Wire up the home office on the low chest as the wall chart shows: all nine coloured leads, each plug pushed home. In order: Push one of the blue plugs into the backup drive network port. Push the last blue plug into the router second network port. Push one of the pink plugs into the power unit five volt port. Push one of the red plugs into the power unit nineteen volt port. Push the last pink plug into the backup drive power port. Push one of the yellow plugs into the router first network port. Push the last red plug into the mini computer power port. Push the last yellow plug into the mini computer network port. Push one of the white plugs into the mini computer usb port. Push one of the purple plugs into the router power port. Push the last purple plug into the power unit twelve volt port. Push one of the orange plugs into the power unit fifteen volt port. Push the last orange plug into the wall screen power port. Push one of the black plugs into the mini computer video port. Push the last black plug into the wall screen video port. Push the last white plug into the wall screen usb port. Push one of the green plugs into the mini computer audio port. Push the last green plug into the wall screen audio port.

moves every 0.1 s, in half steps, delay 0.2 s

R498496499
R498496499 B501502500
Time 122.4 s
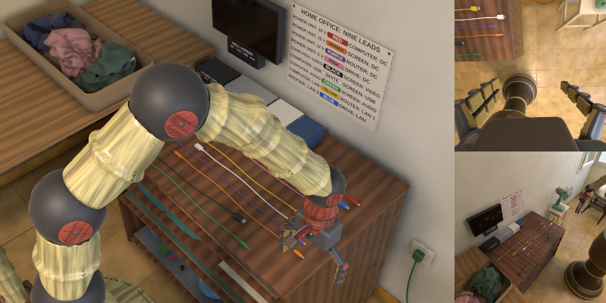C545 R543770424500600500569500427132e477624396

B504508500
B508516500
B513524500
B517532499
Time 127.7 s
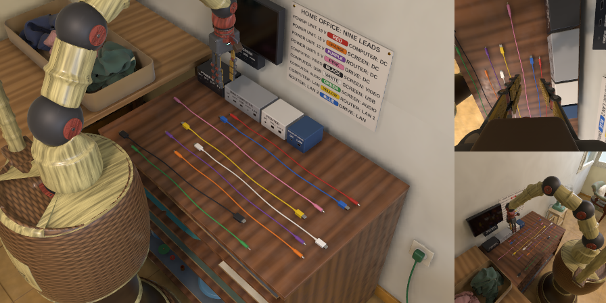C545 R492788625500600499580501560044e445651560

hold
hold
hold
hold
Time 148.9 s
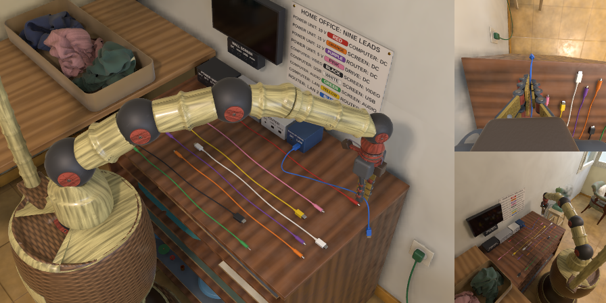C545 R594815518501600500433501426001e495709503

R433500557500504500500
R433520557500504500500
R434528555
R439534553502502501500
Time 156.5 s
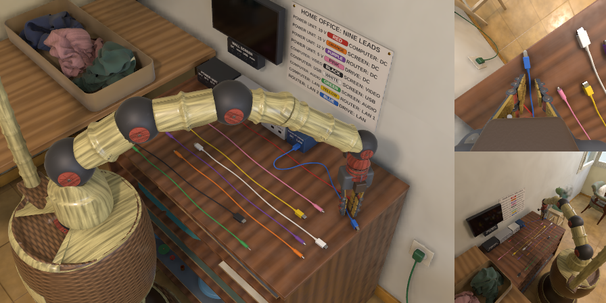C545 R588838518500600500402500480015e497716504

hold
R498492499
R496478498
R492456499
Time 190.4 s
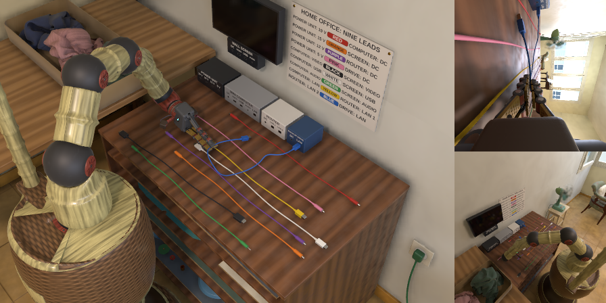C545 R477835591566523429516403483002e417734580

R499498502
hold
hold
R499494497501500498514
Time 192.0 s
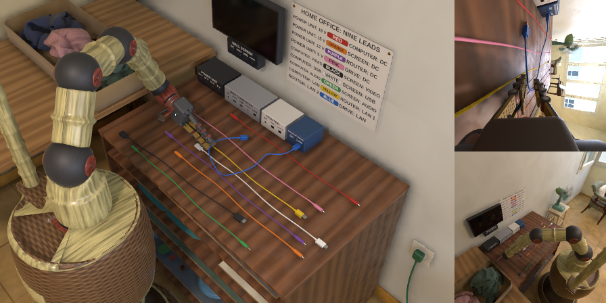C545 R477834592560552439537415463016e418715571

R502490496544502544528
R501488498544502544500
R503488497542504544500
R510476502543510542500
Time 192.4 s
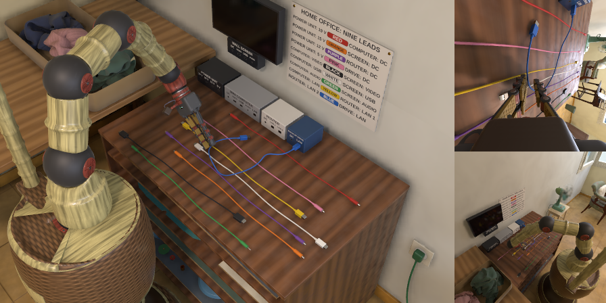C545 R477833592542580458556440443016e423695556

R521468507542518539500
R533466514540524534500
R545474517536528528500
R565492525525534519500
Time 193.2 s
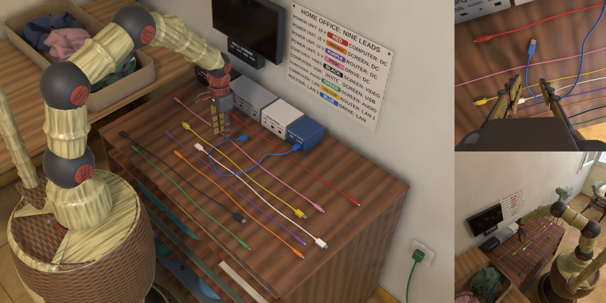C545 R496828600501600497540497408044e443689543

R542504513505520498500
R519500506
R506498500503504499500
hold
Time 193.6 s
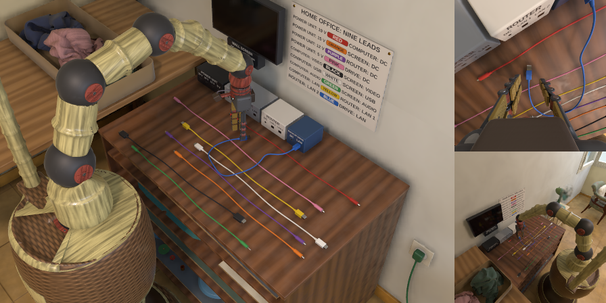C545 R506830603500600500525500403044e449694545

R501496498500500500500
hold
hold
hold
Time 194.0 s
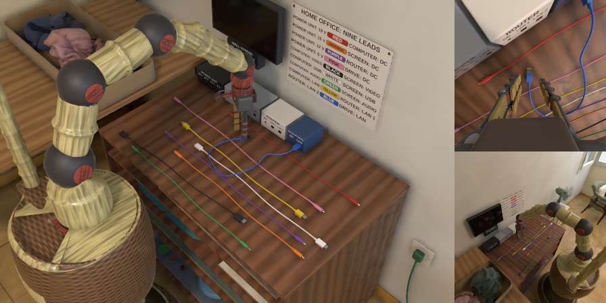C545 R506830603500600500525500403044e449694545

R494502498500504500481
R490508498500508500500
R487514499500508500500
R490516498500506500500
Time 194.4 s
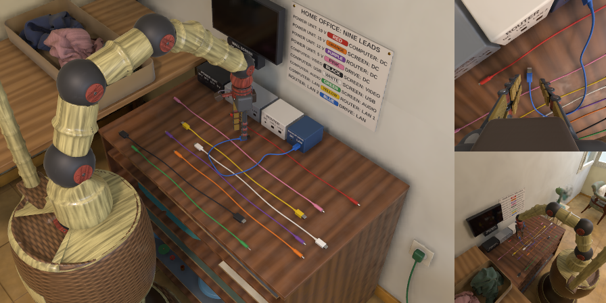C545 R505831604500600500522500403044e449695545

R494518498
R499518497
R501516498
R499514497
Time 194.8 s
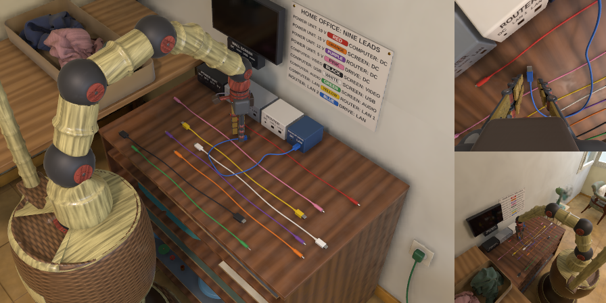C545 R504836604500600500520500402025e449697546

R499508497
Re500514500
hold
R499496497501500498488
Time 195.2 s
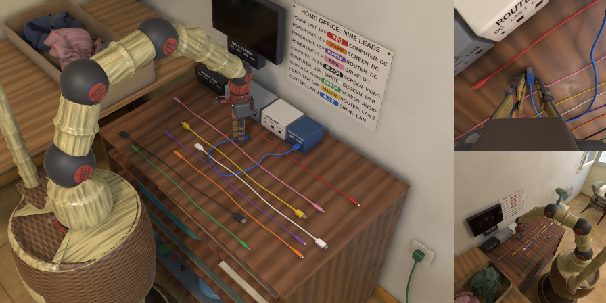C545 R504838604500600500520500402025e450698547

hold
hold
hold
hold
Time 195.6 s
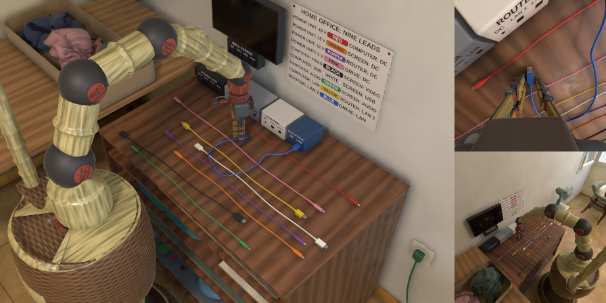C545 R504838604501600500520500402017e449698547

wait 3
R499498497
R499502497
R499506497
R499512497
R499516497
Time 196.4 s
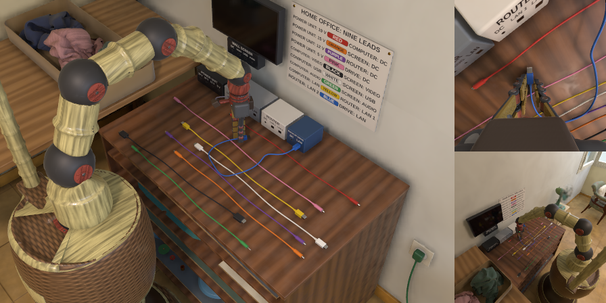C545 R504838604501600500520500402015e449698547

R499518497
R501498498
hold
hold
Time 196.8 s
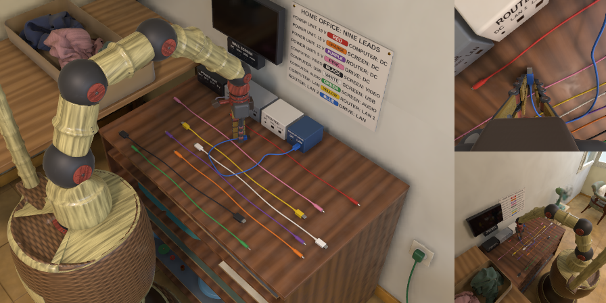C545 R504838604500600500520500402015e450699547

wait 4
R500500496500500500495
hold
hold
hold
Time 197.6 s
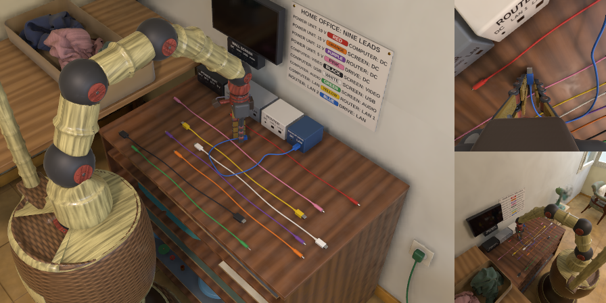C545 R504838604500600500520500402015e450699547

hold
hold
R500484494
R506466492500496500490
R522452483500482500500
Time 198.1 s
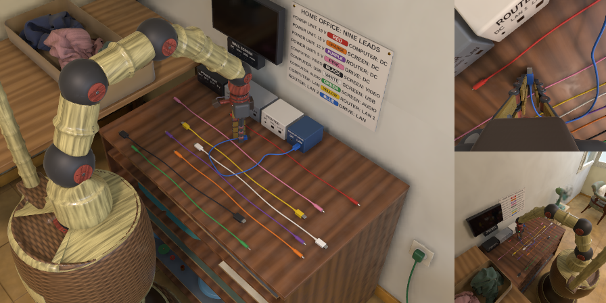C545 R504838603500600500520500402014e450698546

R538450472499468502500
R557452461499456502500
R566456456500448500500
R565464458500450500500
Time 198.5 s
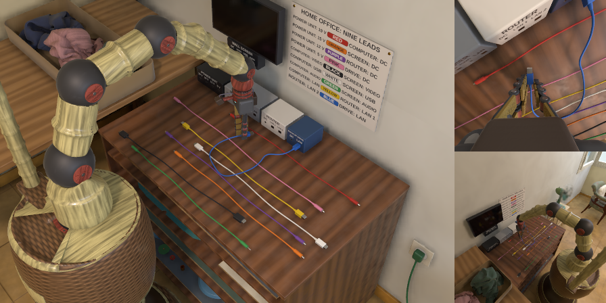C545 R511828599500600500539500408014e451694542

R558474466500456500500
R548504483500470500500
R539532501501482498500
R528550510499492497500
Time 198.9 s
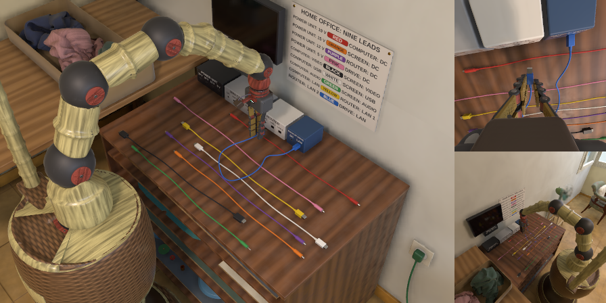C545 R523824592500600501563501423014e457694538

R522542516
R515522515
R512504512
R510496508
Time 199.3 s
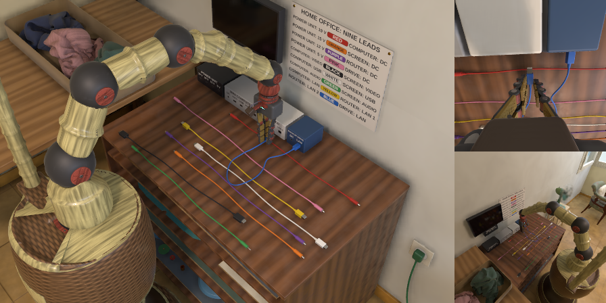C545 R529833595500600500568500426014e462702542

R505496504
hold
hold
hold
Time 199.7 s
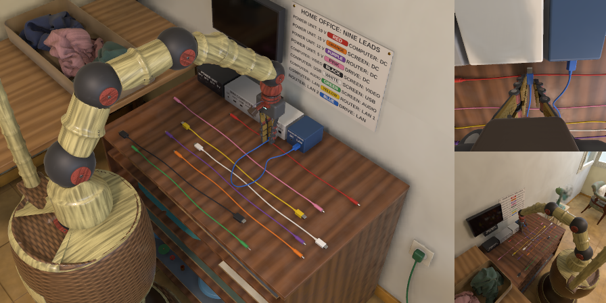C545 R530833597500600500567500426014e462703543

hold
R501498498
hold
hold
hold
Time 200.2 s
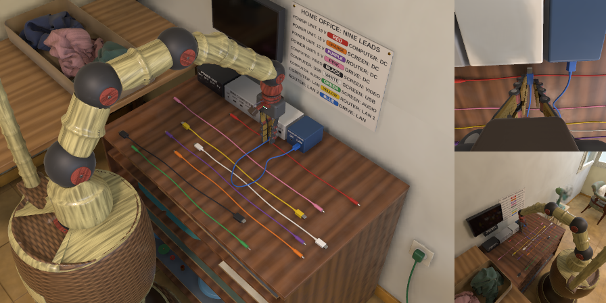C545 R531833597501600500567500426014e462703543

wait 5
R500496500
R503494503
R506492507
R506494507501500503500
R506496507
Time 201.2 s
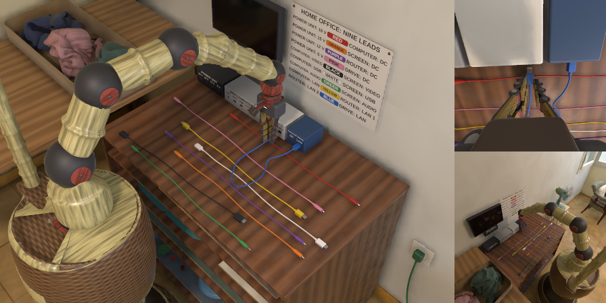C545 R531833597501600500567500426014e463704543

R507496505
R508494508
R508496508
R507496505
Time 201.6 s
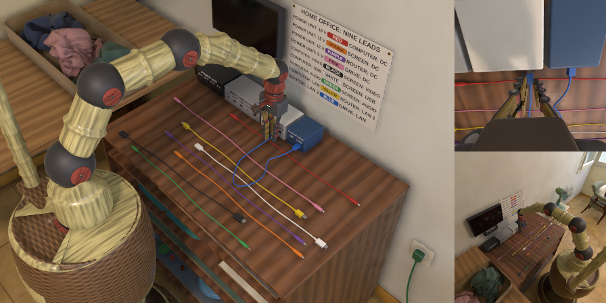C545 R533832599499600501567501426014e464705544

R508494506
R510494508
R511494509
R511492509
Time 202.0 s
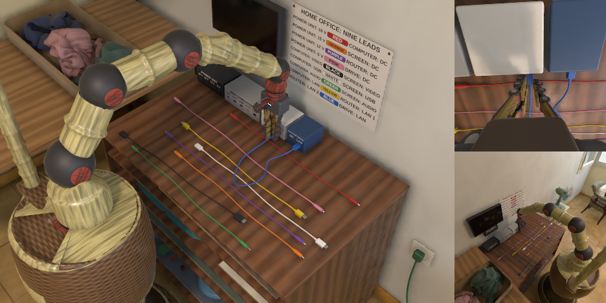C545 R534832600499600500567501426014e465707545

R513492510
R514492512
hold
R508492508502500496500
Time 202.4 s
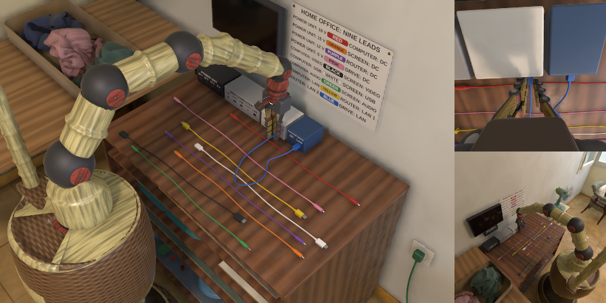C545 R535832601498600500567501426014e466708546

R507492505
hold
R505492504
R504494502
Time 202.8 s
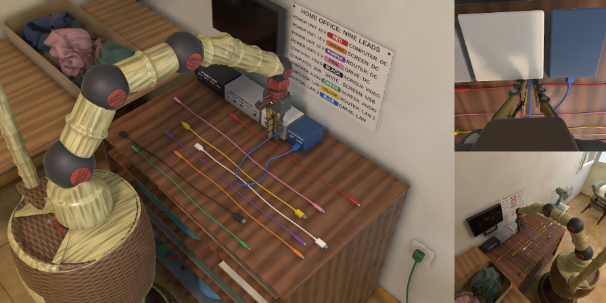C545 R535832602499600499568500426014e466708546

R502496501
R499496497
R497496497
hold
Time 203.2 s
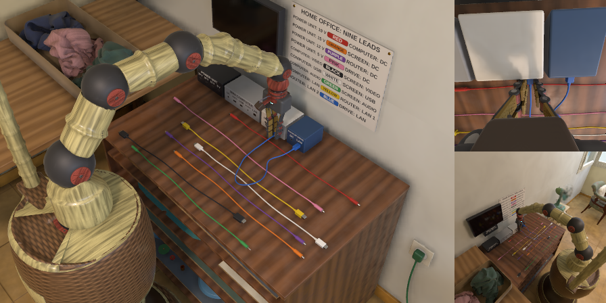C545 R535832602500600500568500426014e466707546

R497496497500500500510
R497496497500500500507
hold
hold
hold
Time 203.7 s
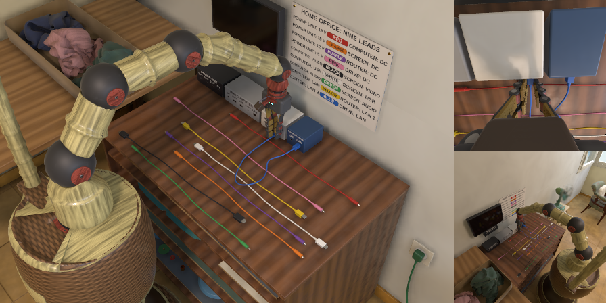C545 R535833602500600500568500426014e465707545

hold
hold
hold
hold
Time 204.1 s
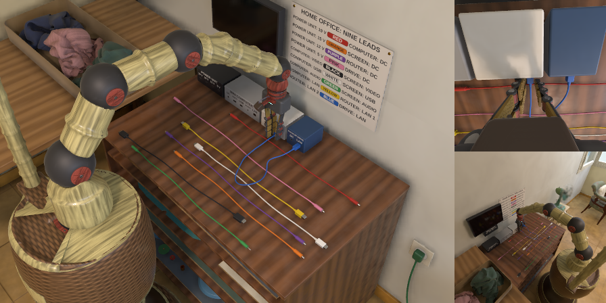C545 R535832601500600500568500426021e465707545

hold
hold
hold
R498496499
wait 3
R499478497
R494460498500498500523
R483442504500492500500
R466444514500484500500
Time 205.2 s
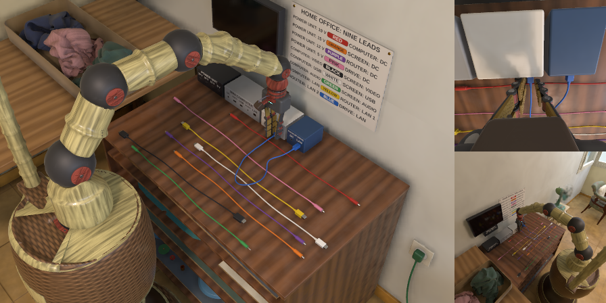C545 R534828601500600500568500427021e464704545

R446460530500472500500
R428482542500462500500
R416496551499456502500
R408496559501450503500
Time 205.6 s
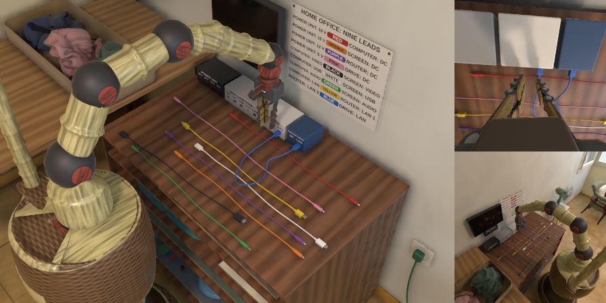C545 R523822608500600500582500443037e457698546

R404494559501448503500
R402496559502448501500
R403496557500448500500
R404498558500448500500
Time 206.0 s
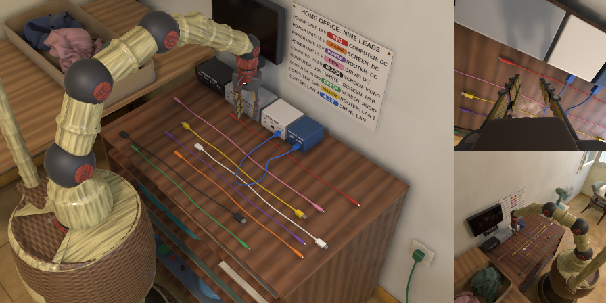C545 R503821621500600500597500476044e448695551

R406498558501448503500
R404498558501448503500
R404496558501448503500
R404496558502448501500
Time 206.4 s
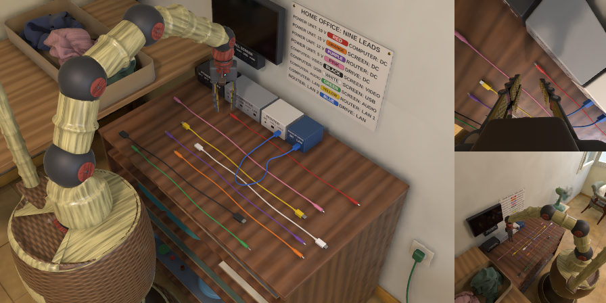C545 R486822632500600500600500509044e439694558

R406496558502450501500
R404496558502450501500
R404498558501450503500
R407506557501452503500
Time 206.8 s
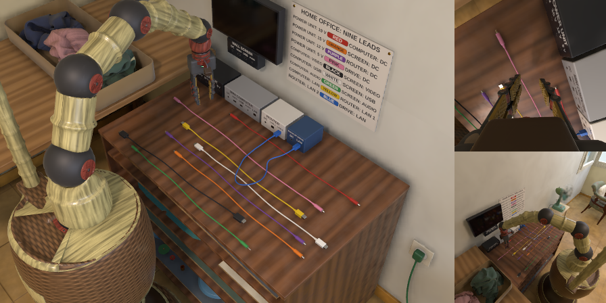C545 R464822646500600500588500548044e429694564

R418520550502462501500
R434536540500476500500
R455538525500488500500
R474530515502496501500
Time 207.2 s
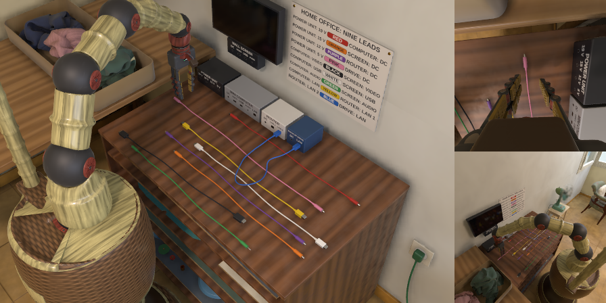C545 R448827656500600499574501567044e422699571

R489512506
R496502498
hold
hold
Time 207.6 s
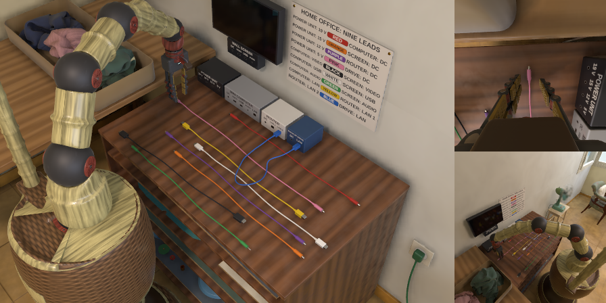C545 R446831657500600500574500568044e420702573

hold
R497508497500502500477
R493518497500504500500
R493526497
R498522499
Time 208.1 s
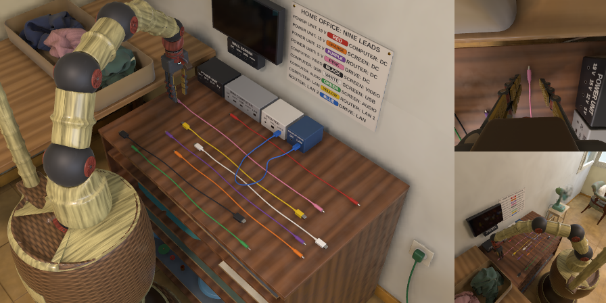C545 R446832657500600500574500567044e420703574

R500520496
R502516496
R499508497
hold
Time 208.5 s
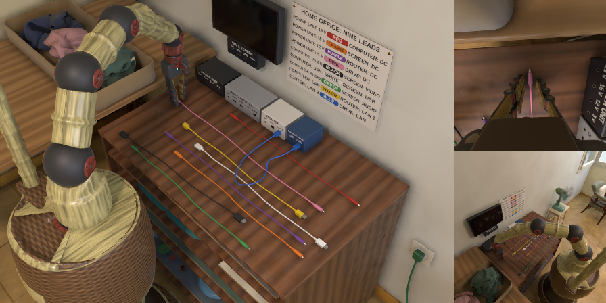C545 R445837657500600500575500566021e421706575

R499500497500500500487
hold
hold
hold
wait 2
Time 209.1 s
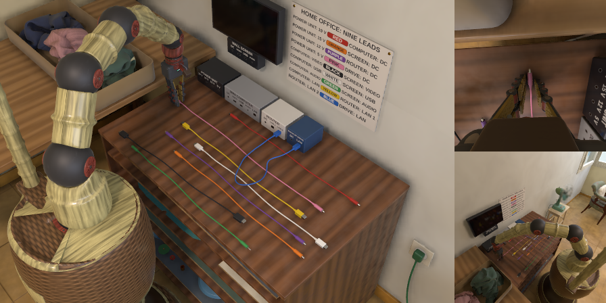C545 R445838657500600500575500566019e421706575

Re501524503
hold
hold
hold
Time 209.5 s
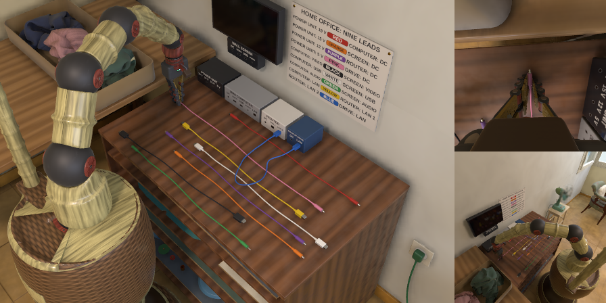C545 R445838657500600500575500566010e421707575

R500482496500502500500
R504464495500508500495
R512456496500522500500
R520464493500538500500
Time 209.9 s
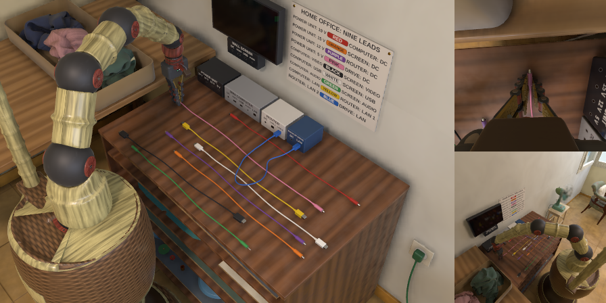C545 R446834657500600500577500563010e420705574

R527476492500552500500
R532478492500558500500
R532478492500560500500
R532478492500560500500
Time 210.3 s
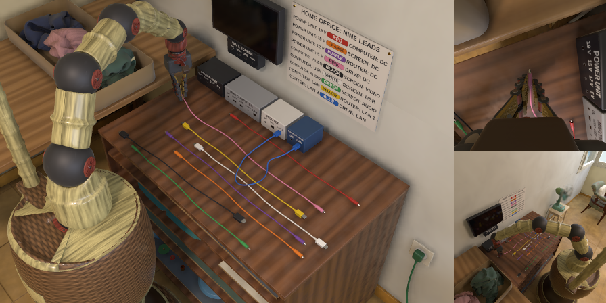C545 R450830656499600500593500536009e423702572

R532478490500562500500
R532480490498562499500
R532478490499560497500
R532480490501560498500
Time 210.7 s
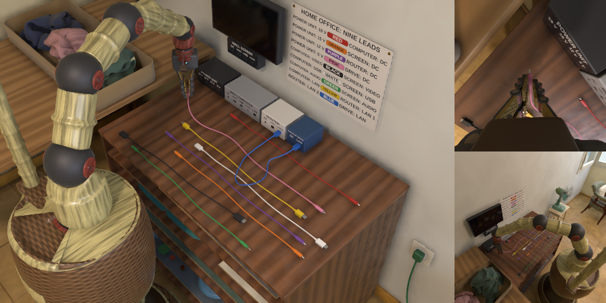C545 R457827655499600500600501494009e426701571

R532478492501562498500
R530478491500562500500
R532480492500558500500
R532488492500554500500
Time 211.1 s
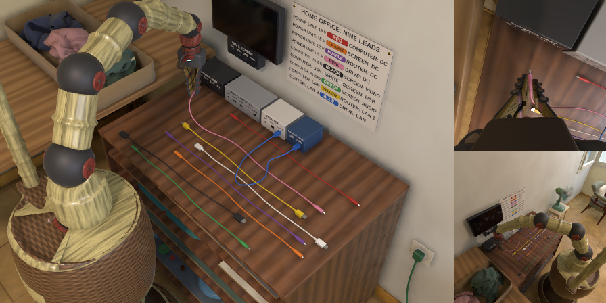C545 R464822653500600500585500448009e428699569

R530512500500542500500
R531538509501528498500
R528552516501514498500
R523544518
